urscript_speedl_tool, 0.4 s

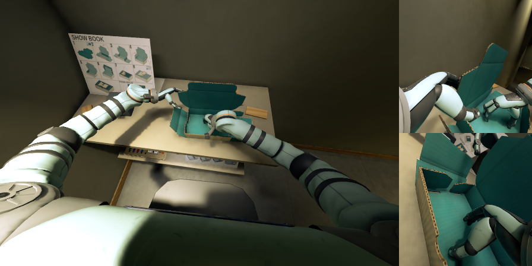R 41 589 354, -1 100 0, -42 -1 91, 60, tips 12 2 104, 18 75 105, 3 74 105. L -81 476 420, 79 50 -36, -49 14 -86, 45, tips 13 -11 104, 17 -69 105, 3 -69 105. Base. Head 6 56. Camera 603, -1 88 48, 100 1 0

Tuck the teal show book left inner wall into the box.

speedl(in_tool([0.000, 0.000, 0.000, 0.00, 0.00, 0.00]), a=5) # right
rq_move(115) # right
set_thumb([0.002, 0.018, 0.001]) # right
set_index([0.000, -0.007, 0.002]) # right
set_middle([-0.002, -0.009, -0.002]) # right
speedl(in_tool([0.003, 0.011, 0.004, 0.00, 0.00, 0.00]), a=5) # left
rq_move(114) # left
set_thumb([0.000, 0.000, 0.000]) # left
set_index([0.000, 0.000, 0.000]) # left
set_middle([0.000, 0.000, 0.000]) # left
set_base([0.000, 0.000, 0.000])
set_head([0.00, 0.00])
